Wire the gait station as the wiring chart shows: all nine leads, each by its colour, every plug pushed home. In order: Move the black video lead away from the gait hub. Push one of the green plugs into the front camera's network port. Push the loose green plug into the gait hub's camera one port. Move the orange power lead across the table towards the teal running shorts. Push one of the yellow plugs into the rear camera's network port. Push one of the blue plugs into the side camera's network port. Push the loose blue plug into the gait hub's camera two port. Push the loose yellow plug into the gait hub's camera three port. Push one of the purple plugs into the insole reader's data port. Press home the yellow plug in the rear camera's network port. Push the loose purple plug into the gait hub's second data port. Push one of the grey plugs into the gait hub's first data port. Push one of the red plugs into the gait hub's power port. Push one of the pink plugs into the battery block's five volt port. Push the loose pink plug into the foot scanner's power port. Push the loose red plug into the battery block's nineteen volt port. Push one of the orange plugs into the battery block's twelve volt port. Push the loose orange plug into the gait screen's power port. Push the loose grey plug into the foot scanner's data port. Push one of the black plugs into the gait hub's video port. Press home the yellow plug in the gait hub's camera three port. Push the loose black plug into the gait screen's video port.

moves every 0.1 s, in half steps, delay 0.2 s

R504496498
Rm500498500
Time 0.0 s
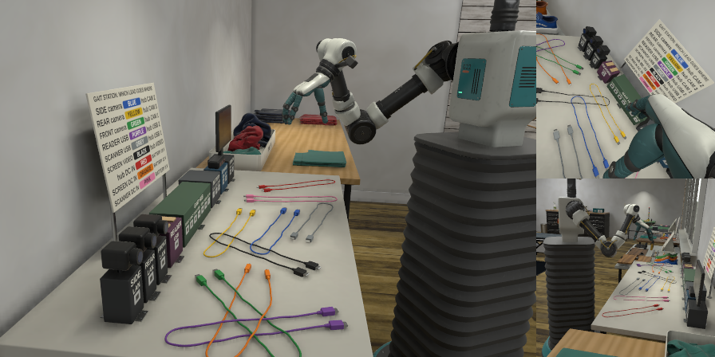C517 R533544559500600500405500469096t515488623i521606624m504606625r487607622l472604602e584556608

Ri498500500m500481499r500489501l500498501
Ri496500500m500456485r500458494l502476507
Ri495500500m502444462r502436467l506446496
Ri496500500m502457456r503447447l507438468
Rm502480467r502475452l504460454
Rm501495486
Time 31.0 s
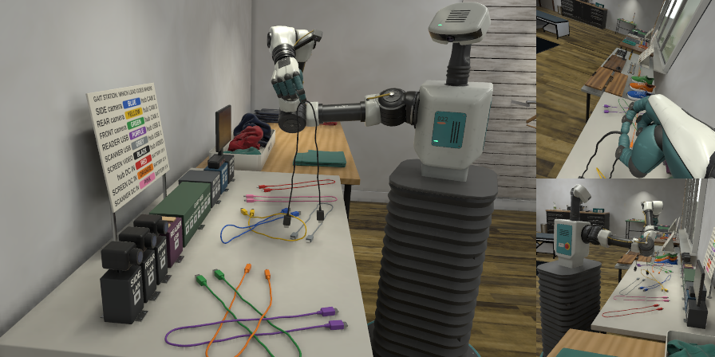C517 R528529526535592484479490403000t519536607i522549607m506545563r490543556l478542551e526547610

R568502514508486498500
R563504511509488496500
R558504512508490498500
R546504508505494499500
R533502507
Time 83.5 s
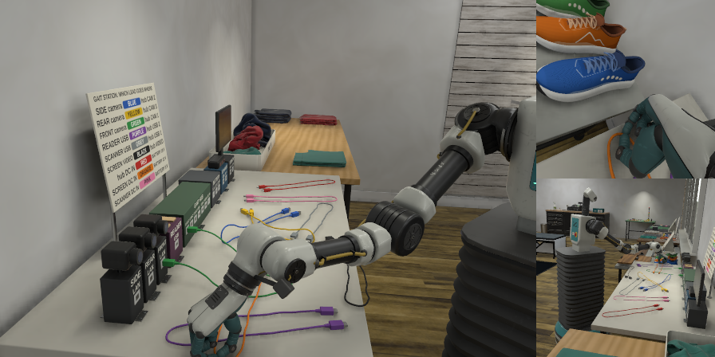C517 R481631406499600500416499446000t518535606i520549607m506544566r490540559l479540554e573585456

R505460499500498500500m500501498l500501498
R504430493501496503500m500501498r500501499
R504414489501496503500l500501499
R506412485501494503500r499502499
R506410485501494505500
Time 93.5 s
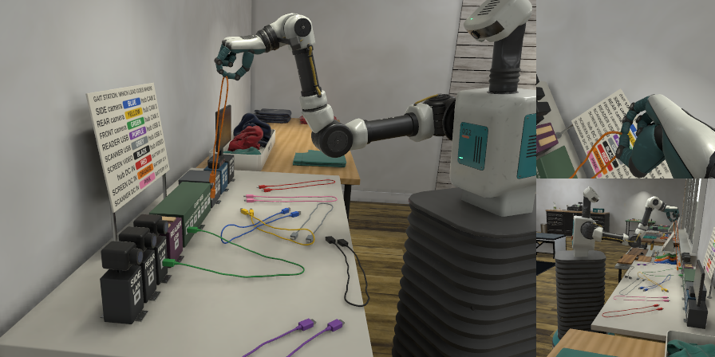C517 R474513542450586505420456459000t518536607i521549607m506545563r490542556l478542551e550552545

B483451442
B484453444
B485454446
B486457450
B487460453
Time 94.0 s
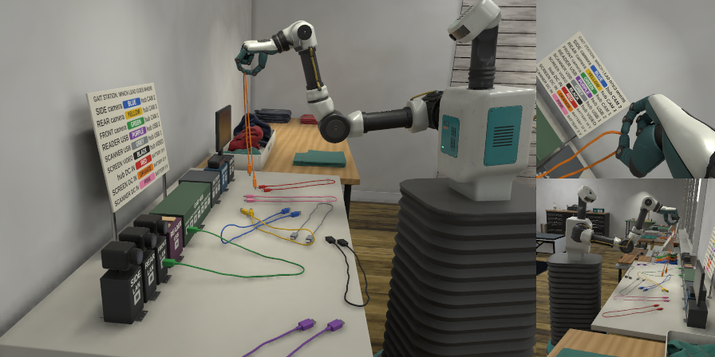C517 R484513600452586515414456475000t518536607i521549607m506545563r490542556l478542551e558552584

B489464458
B490467462
B492473468
B493478473
B495482479
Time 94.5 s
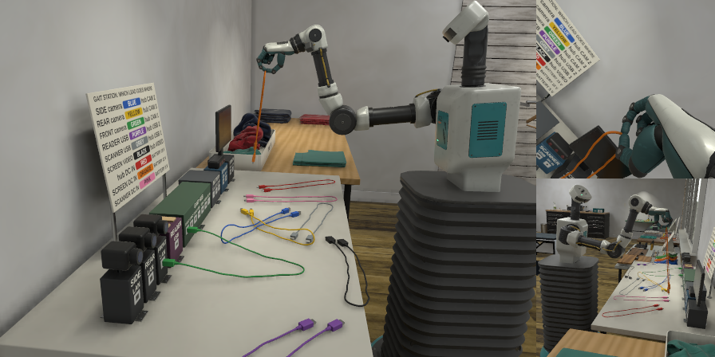C517 R500513647455586522411456489000t518536607i521549607m506545563r490542556l478542551e571552620

B496487486
B498493492
hold
hold
hold
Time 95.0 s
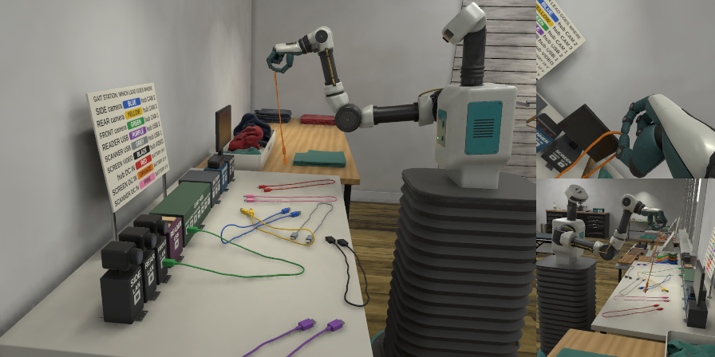C517 R508513663456586525410456495000t518536607i521549607m506545563r490542556l478542551e579552635

hold
hold
hold
hold
hold
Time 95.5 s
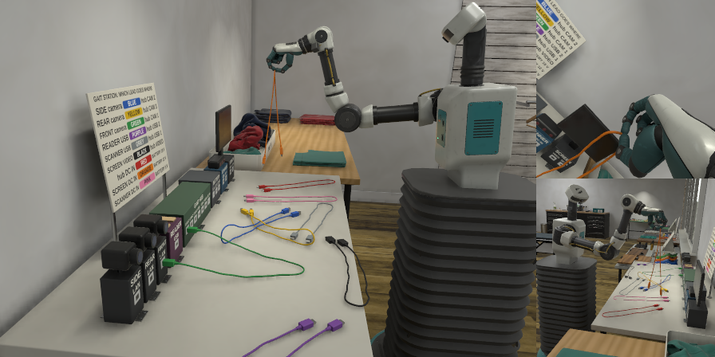C517 R508513663456586525410456495000t518536607i521549607m506545563r490542556l478542551e579552635

R502496497
R498496503
R480500530496500502500
R463504557492500507500
R451506573488500509500
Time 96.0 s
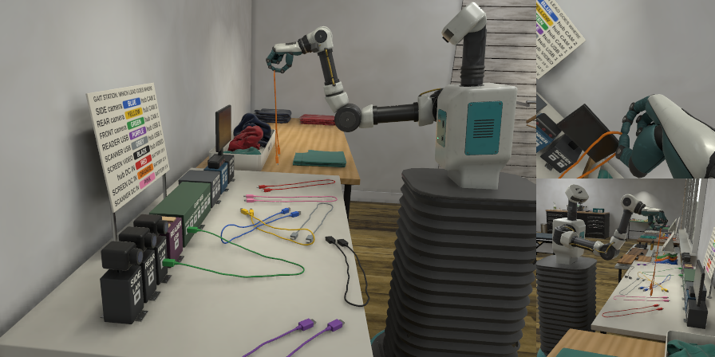C517 R506513665456586524411456495000t518536607i521549607m506545563r490542556l478542551e579551637

R449504577484500512500
R449504577482498515500
R449504577481498517500
R451504573482500520500
R455504567486502520500
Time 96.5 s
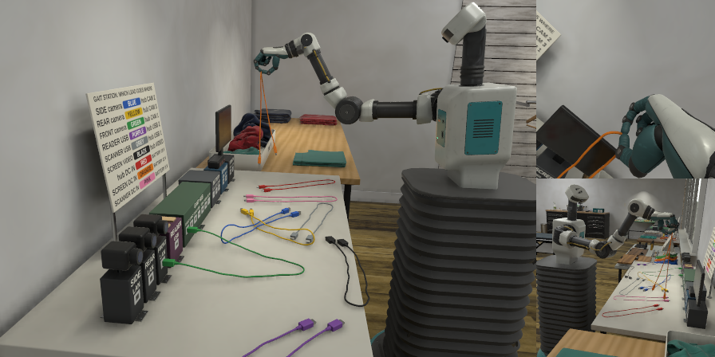C517 R492516685447584511415447501000t518536607i521549607m506545563r490542556l478542551e583544650

R464504551492502514500
R476498535t500507496
R488494516500500504500
hold
hold
